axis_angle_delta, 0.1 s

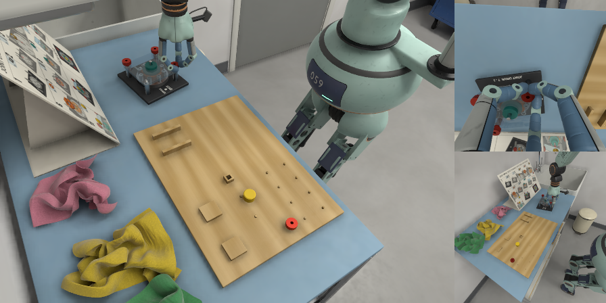R 427 -211 63, 0 0 -100, 47 88 0, 9, tips 0 -11 143, 6 0 140, -8 18 144. Base. Camera 740 479 606, -38 -52 -77, -85 53 6

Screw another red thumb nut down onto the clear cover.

position: 0.2 -0.3 0.2; rotation: -0.01 0.00 -1.00 30.9; gripper: 0.0; thumb: 0.0 1.0 -0.4; index: -1.4 0.0 -0.7; middle: 0.9 -2.9 -1.2
base: 0.0 0.0 0.0
